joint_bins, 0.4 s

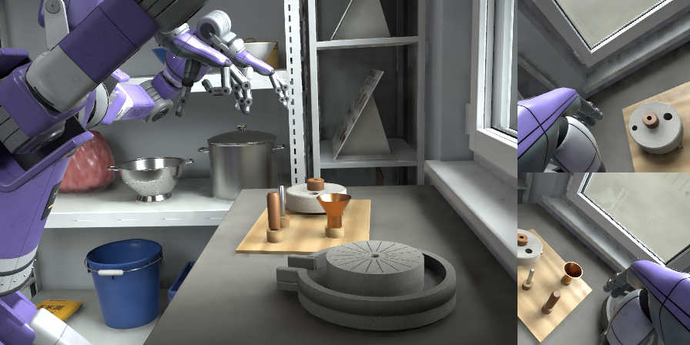R joints 154 29 -78 134 -86 100 -75, 355 -21 293, 0 0 -100, 100 0 0, 96, tips 15 -12 123, 23 106 124, 6 106 125, -10 40 71. L joints 85 74 -16 118 76 -98 31, 464 351 267, 0 0 -100, -100 0 0, 96, tips 15 12 123, 21 -106 124, 4 -106 125, -12 -107 122. Torso joints 352. Base. Camera 387 -1031 373, 4 98 -20, 100 -6 -5

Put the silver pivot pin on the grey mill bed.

127 127 128 126 126 127 126 221 128 137 129 128 117 129 128 118 128 128 128 125 123 131 130 125 128 133 124 255 128 128 128 128 128 128 128 128 128 128 128 128 128 128 128 128
